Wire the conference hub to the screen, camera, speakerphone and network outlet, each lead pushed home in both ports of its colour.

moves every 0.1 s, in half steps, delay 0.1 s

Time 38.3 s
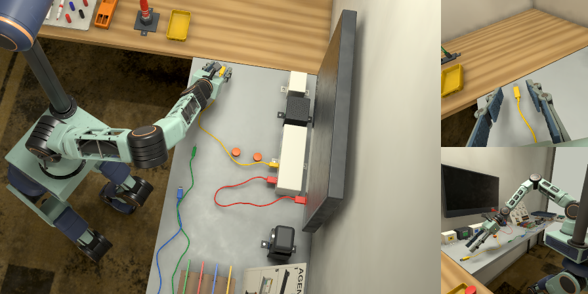C569 R512916486530562573593500463054e464816373

hold
hold
hold
R501508502500498500492
R502520506500498500479
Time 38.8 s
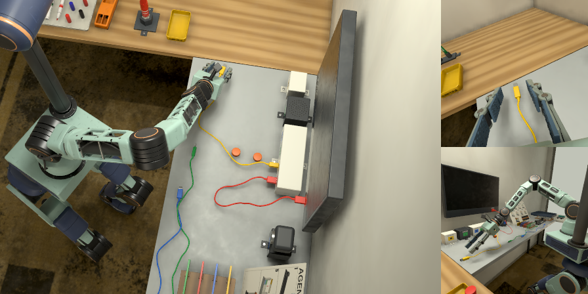C569 R512917486529561573593500463054e465818372

R503532512
R504538513498500501489
R505536509
R504530507
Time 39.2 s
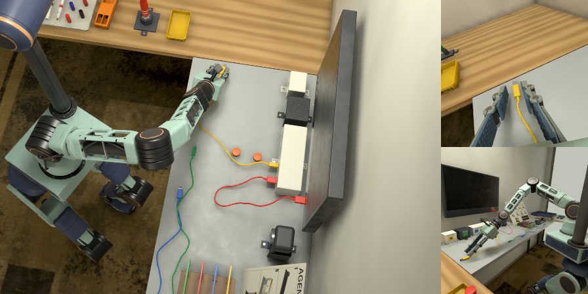C569 R513923488528562573593500464029e468823375

R504520505
R501514502
hold
R500504500
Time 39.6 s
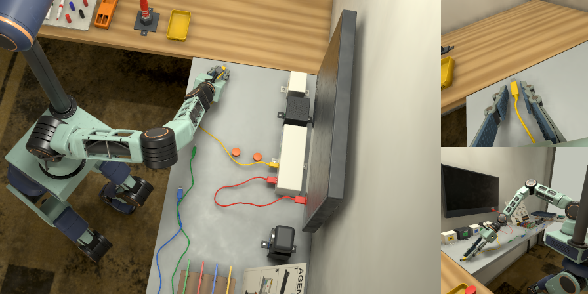C569 R513927489528562573593500464029e470827376

R500504500500500500490
R500504500500500500490
R500504500500502500490
R502504499498502501477
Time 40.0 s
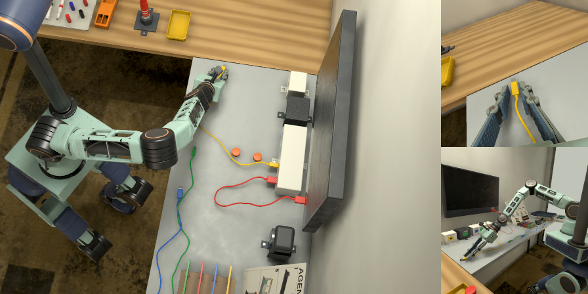C569 R513927489529561574593500464019e471827376

hold
R501502498500500500500
hold
hold
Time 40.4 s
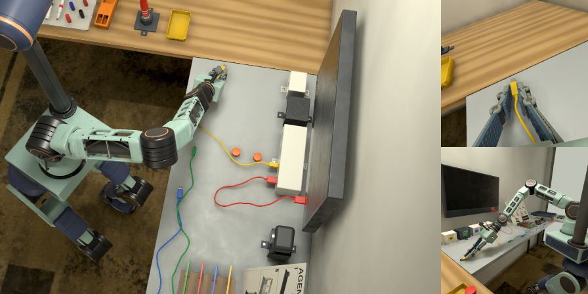C569 R513927489529561574593500464014e470827376

R502502499
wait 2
R504490499500502500500e495480510
R504474499500506500500e488462516
R504460501500516500500e477436536
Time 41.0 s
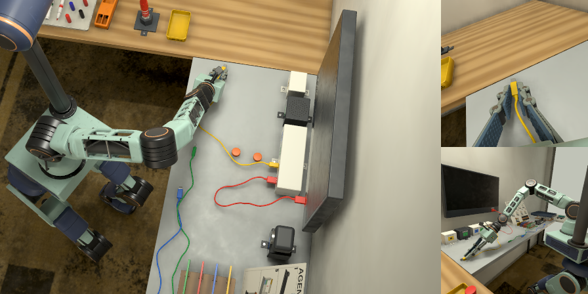C569 R514927489529561573593500463014e470826377

R506454498500528500500e465418558
R510450499500534500500e456412571
R515448496498536501500e449414577
R523450493498536501500
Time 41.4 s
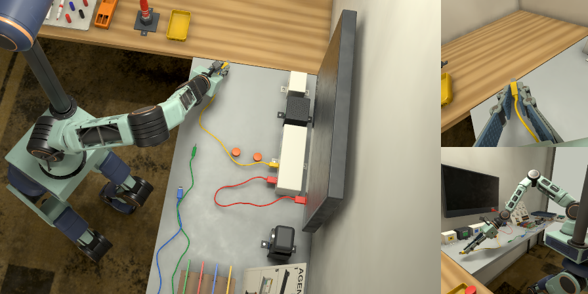C569 R515917489542561567585500447014e463810387

R529454492499538498500
R536464489499538498500
R542472488498538501500
R548480486498536501500
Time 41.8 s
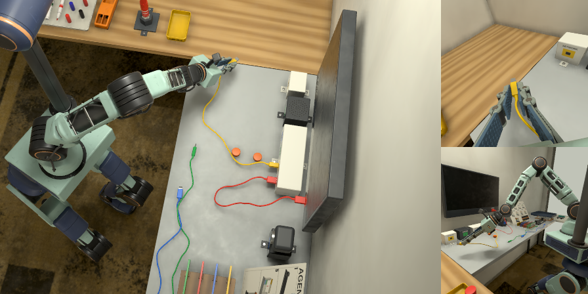C569 R521908487559561553567500426014e453797402

R552488485500536500500
R553498482500538500500
R551504483500538500500e487508568
R550510486500538500500
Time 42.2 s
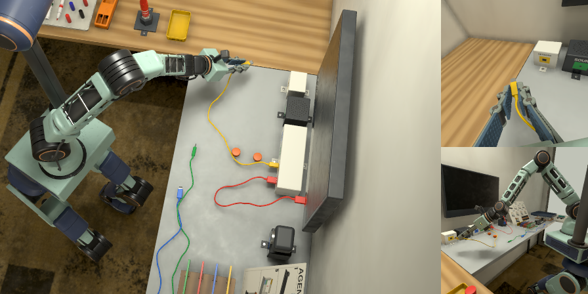C569 R533905483571561535544500410014e448795415

R550514486498536501500
R548520486498536501500
R546524487500538500500
R545530489500538500500
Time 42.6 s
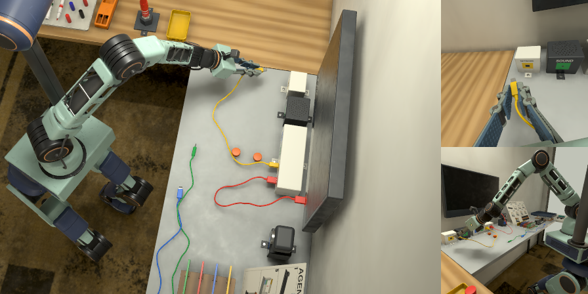C569 R544907480577562514519500402014e448799428

R541534490500536500500
R533532491500532500500
R525526493500524500500
R519522494502514499500
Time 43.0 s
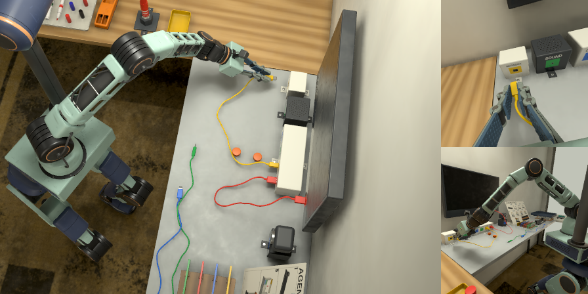C569 R553913478579562493492499400014e452811437

R513518496502506499500
R508508498500502500500
hold
R500500500
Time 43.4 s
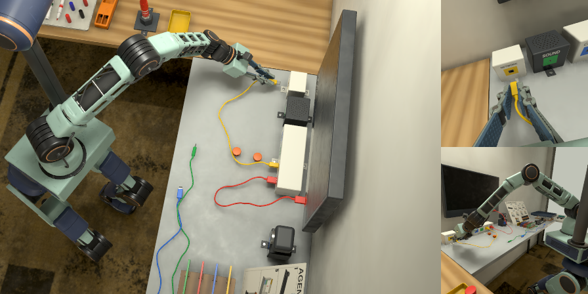C569 R556917477578561488485500401014e455816439

hold
hold
R504502499
R510502499
R518504499500498500500
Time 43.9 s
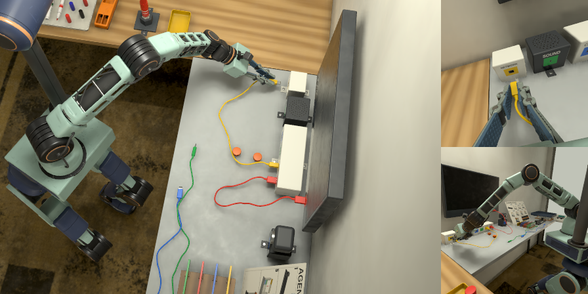C569 R557917477578561488485500401014e455817439

R522506498499498498500
R524506495
R522504496
R516502497
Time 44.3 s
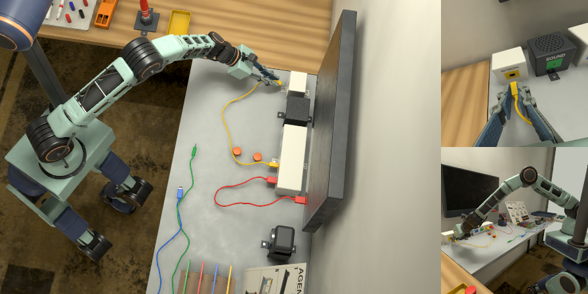C569 R561918477578561488486499401014e457820439

R513500500
R513498500
R514500498
R519498494499500498500
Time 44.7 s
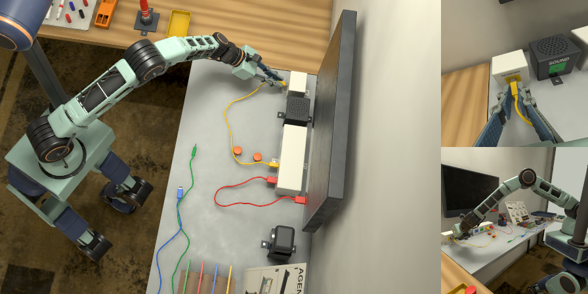C569 R564918476578561488485499401014e459822438

R522496491499500496500e501508504
R525494486
R532492482498502494500
R538492479498502492500
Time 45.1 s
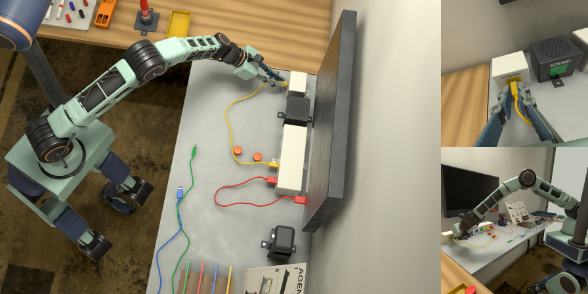C569 R566918476578561488486499401014e459822438

R538490479
hold
R537490477497502490500
hold
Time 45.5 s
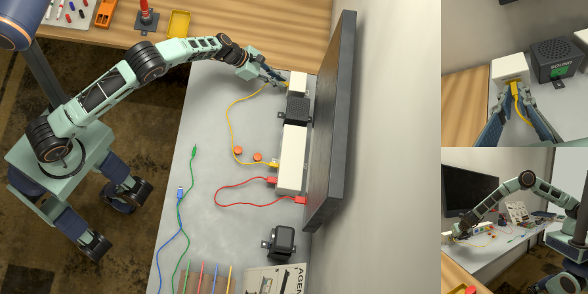C569 R567918476578561488486499401014e459823438

hold
R519494488498500494500
R502498499499500498500
R500498500
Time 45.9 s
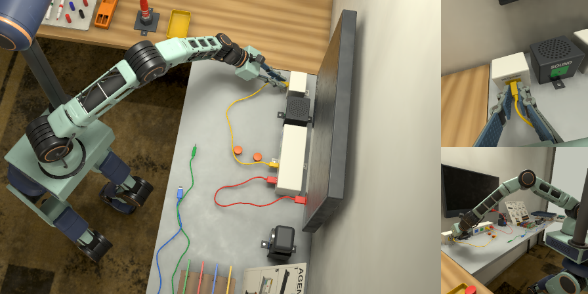C569 R567918476578561489486500401014e459823438

R500500500500500500525
hold
hold
hold
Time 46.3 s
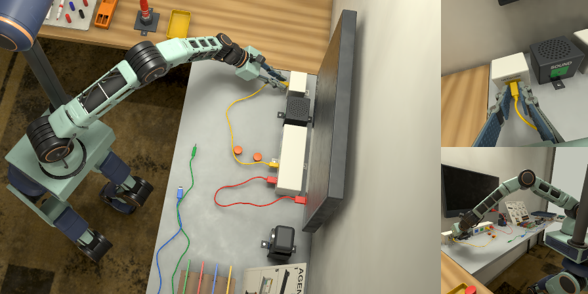C569 R567918476578561489486500401025e459823438

hold
hold
R498498501
R490488501500498500500
R480472502500492500500
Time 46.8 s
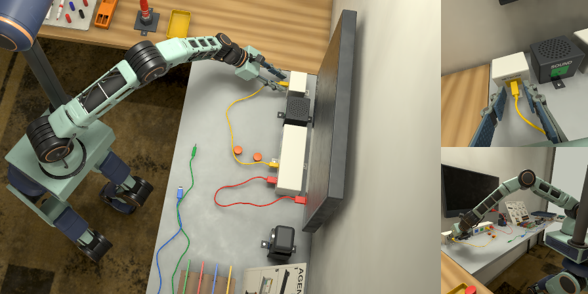C569 R566918476578561489486499401039e459822438

R464452498500482500500
R447440490500472500503
R436444473500466500500
R428456454500464500504
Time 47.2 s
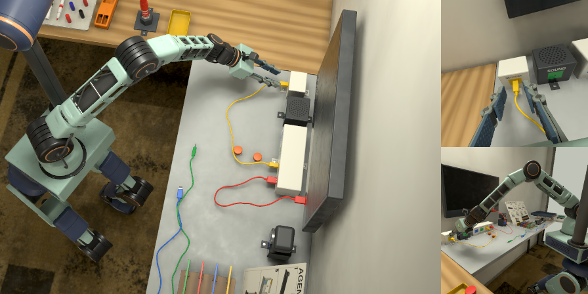C569 R559909475579561499499500400039e453809433

R428474438501462502500
R431490428501462502500
R434500423499464502500
R434500423501462502500
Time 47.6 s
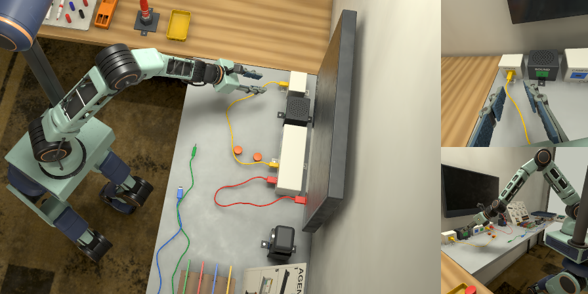C569 R543903463577561520526499403043e446793414

R438498429501464502503
R442498429501464502500
R443498433500466500500e476500374
R447500432500468500500e471510373
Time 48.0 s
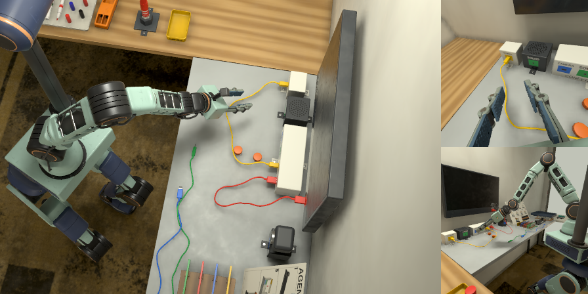C569 R528903447568562539551499414046e443788385

R449500438501468502500e467524364
R450500435502468501500e457544346
R448500436502468501503e446576322
R450498435502470499500
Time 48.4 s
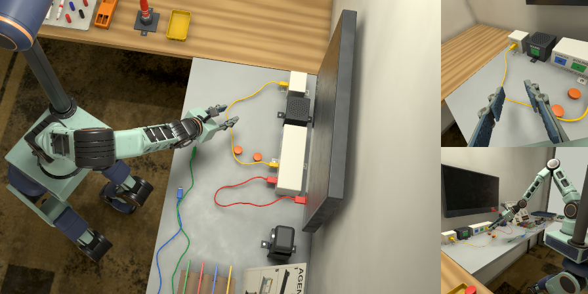C569 R516903434556563554570500428046e435792358

R453496432501472498500e418652309
R450496429501470498500e405672336
R444496429502464499500e401676375
R438504424500462500500e408664412
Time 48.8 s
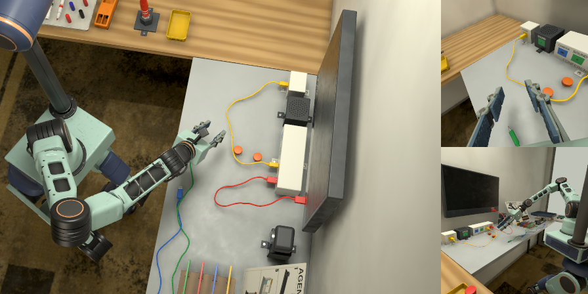C569 R504904420543563565584499445049e418820320

R436520429501462502500
R448540449502464501503
R469554478502470499500
R485556498500478500500e516556497
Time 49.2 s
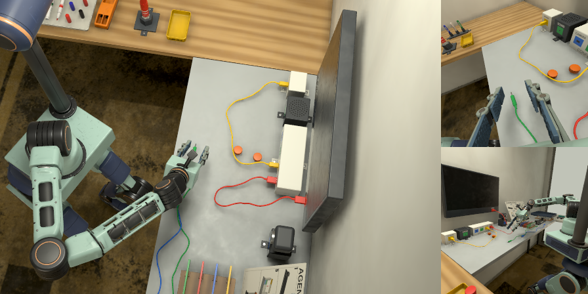C569 R491908405523563574595499470052e402849307

R496542507499488502500e523536502
R502524506e518514503
Re504500501
R500502500500500500500
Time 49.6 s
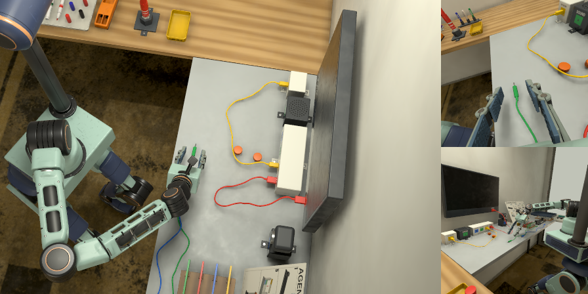C569 R489917406515563576598500481052e406857307

hold
hold
R501510504500500500491
R501520510500500500478
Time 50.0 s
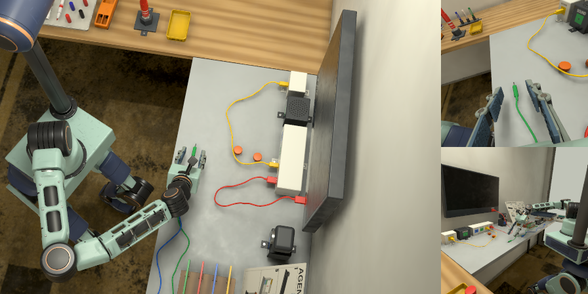C569 R489917406515563576598500481052e406857307

R500530515
R499536517500500500487
R498536515e511518501
R501530510e511516501
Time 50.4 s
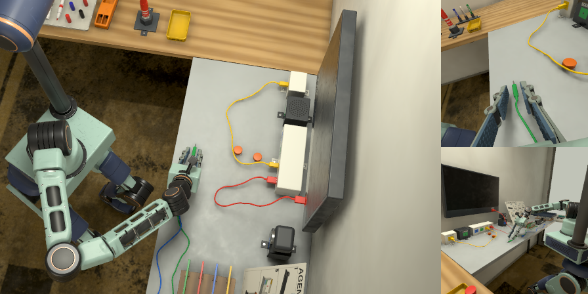C569 R489923409514563576598500481027e408859307

R502520506
R501512502
R500506500
hold
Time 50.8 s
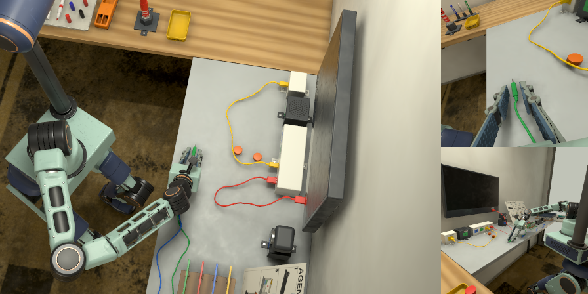C569 R489927410515563576598500481027e410862308

R500506500498500501490
R500506500498500501490
R500506500500500500490
R500506500500500500478
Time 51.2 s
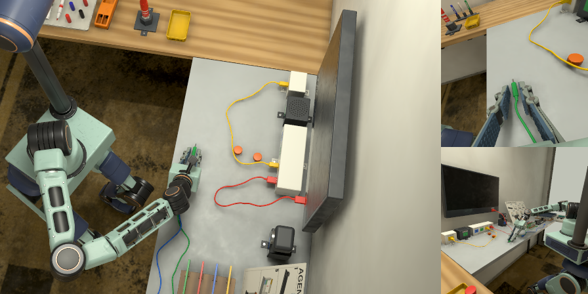C569 R489927410515563576598500481017e410862308

hold
hold
hold
hold
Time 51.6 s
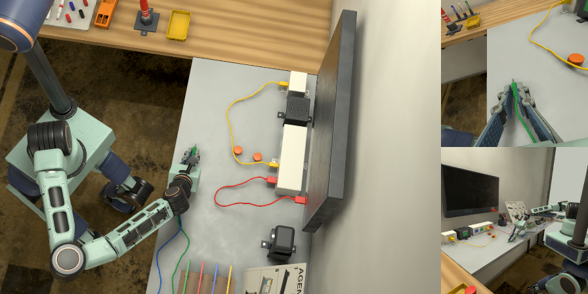C569 R489927410515563576598500481011e410862308

hold
hold
R502488501
R504466507500504500500e498484499
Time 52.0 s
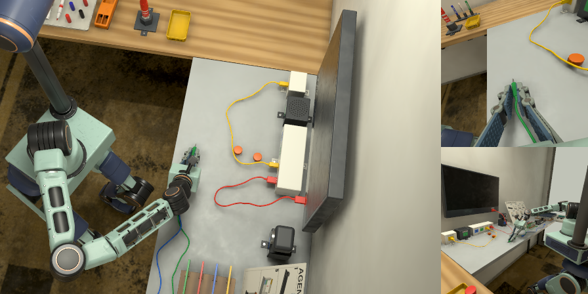C569 R489927410514563576598500481010e410862308

R503436518502510499500
R506414527504518499500
R511410545504520499500e502418508
R518416561506520498500e523416521
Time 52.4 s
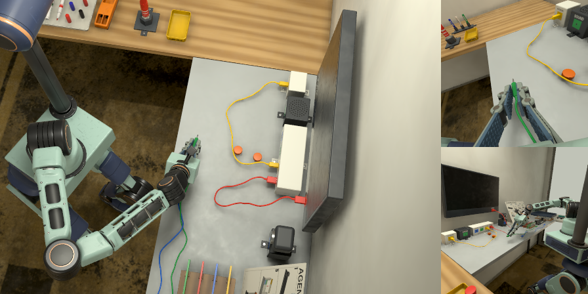C569 R490913415522562575596500472010e409852308

R525436578510522497500e541410532
R529452592512522497500
R530470602511522495500
R532480603511522495500
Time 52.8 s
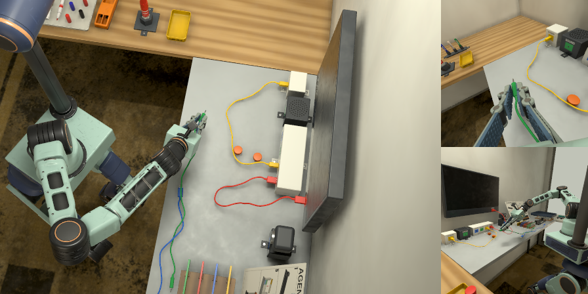C569 R496900433535557574590500457010e418831316

R534482603510522493500e587370643
R535484600508522493500e580406646
R538486595507524494500
R538484602508524493500
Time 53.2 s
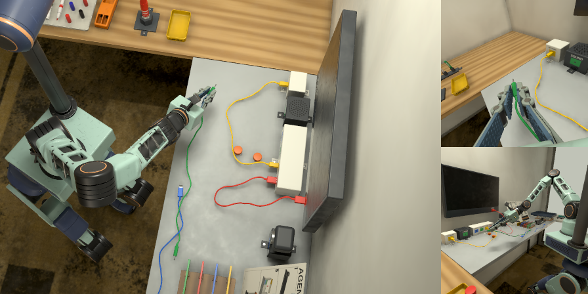C569 R503896455549550571582501443010e436804344

R536484602506524492500
R533486599505522494500
R534486603503522495500e531486635
R535486600503524495500e523494631
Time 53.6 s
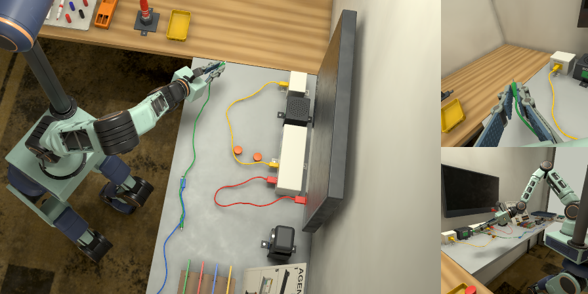C569 R511893477562544565572500430010e448796374

R533488601501524498500e517502622
R533488601500522500500e511508616
R534488603498522501500
R534490603497522503500e496516614
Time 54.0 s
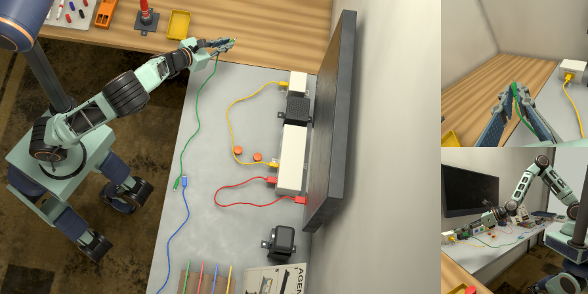C569 R518889499573542554559500419010e452796400

R541494597497522505500e493524606
R548496580497522505500
R556512519496522507500
R559524458496524509500
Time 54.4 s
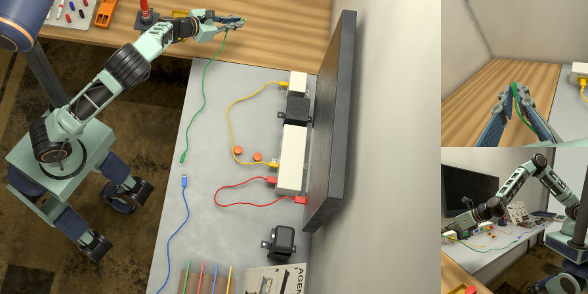C569 R528887517580545540544500410010e451801422

R550530415496524509500
R536530402495524510500
R529530398495524512500
R529528398497524511500
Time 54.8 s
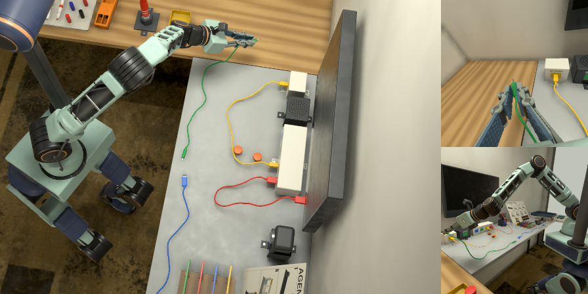C569 R538893499582552523527500404010e453802421

R527528399497524511500
R527528399497524511500
R528530396498526509500
R527532400500526508500
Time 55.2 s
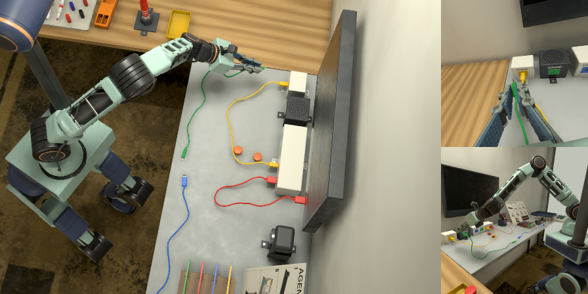C569 R544899476580559508509500400010e453801414

R528540409500524506500
R529550414499524504500
R526556432499522502500
R520554455499518502500
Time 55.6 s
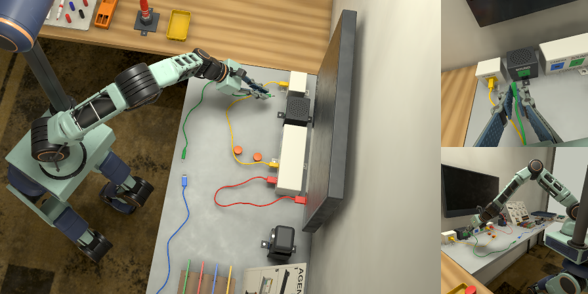C569 R550909457578562493491500400010e457804410

R514542475
R509526489500504500500
R503512495
hold
